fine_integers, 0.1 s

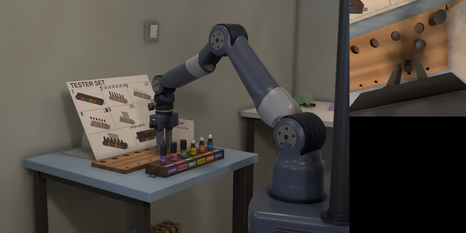R 559 -262 834, 0 0 -100, -31 -95 0, 36. Base. Camera -87 1387 1240, 34 -93 -16, -94 -35 0
55942,-26181,83424,-31015,4858,-27,3579,0,0,0

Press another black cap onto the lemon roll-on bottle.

55947,-26221,83379,-31009,4857,-62,3579,-15,-16,-5
